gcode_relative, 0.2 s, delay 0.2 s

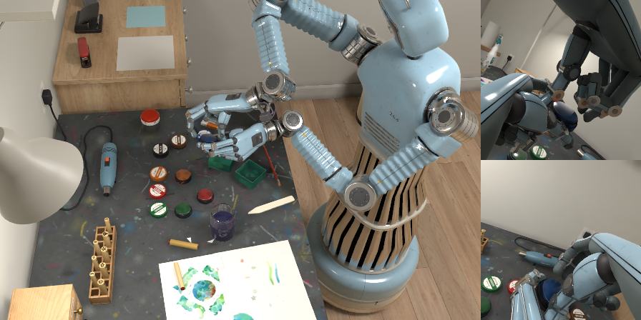R 615 -186 215, 20 11 -97, 70 -71 6, 66, tips 16 48 128, 26 130 128, 7 130 127, -9 64 72, -21 61 63. L 611 -194 180, 57 -76 -31, -82 -52 -23, 23, tips 17 -73 126, 27 -132 128, 6 -94 123, -10 -65 58, -22 -62 51. Camera 1113 693 1216, -38 -56 -74, -84 53 4

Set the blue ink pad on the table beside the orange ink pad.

T1 G91 G1 X0.3 Y1.0 Z-3.5
T2 G91 G1 X0.0 Y-0.1 Z0.0 A0.0 B0.0 C0.0 S8.2
